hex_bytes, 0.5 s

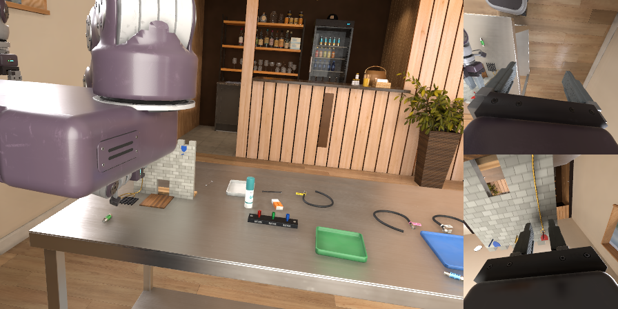R -262 316 1047, 17 0 98, -98 0 17, 32. L -588 146 909, 0 100 0, -96 0 28, 94. Camera 439, 2 26 97, 100 -7 0

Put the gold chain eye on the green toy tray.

80C80A8E9807808804B97800800800800800800000
